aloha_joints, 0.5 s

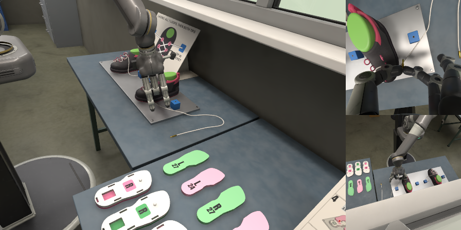R joints 1 41 -46 112 49 51 18, 527 -306 96, 26 2 -97, -44 -89 -13, 0, tips 0 -14 157, 30 94 176, 0 8 160, -30 96 176. Torso joints 754. Base. Camera 50 -923 532, 56 59 -58, 76 -64 9
[0.018, 0.709, -0.807, 1.948, 0.850, 0.886, 0.312, 0.00, 0.000, -0.014, 0.157, 0.030, 0.094, 0.176, 0.000, 0.008, 0.160, -0.030, 0.096, 0.176, 0.754, 0.000, 0.000, 0.000]

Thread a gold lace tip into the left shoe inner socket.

[0.164, 0.509, -0.573, 2.101, 1.039, 0.595, -0.574, 0.00, 0.000, -0.007, 0.153, 0.030, 0.094, 0.176, 0.000, -0.002, 0.153, -0.030, 0.096, 0.176, 0.754, 0.000, 0.000, 0.000]
